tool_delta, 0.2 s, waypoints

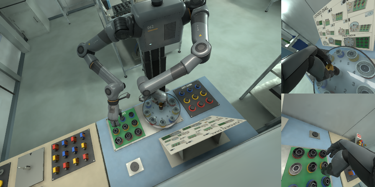R -251 806 332, 1 100 1, -20 1 -98, 44, tips 17 16 124, 26 77 125, 6 77 125, -13 40 66. L 27 824 437, 0 100 0, -97 0 25, 21, tips 17 -26 123, 25 -64 124, 6 -64 125, -13 -42 57. Base. Camera 932, -11 83 54, 99 14 0

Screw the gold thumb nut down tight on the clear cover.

R500500501500500500501t500499500i500500500m500500500r500500500 L500498508500500501486t501483496i500506498m500509496r500500500 B501500500
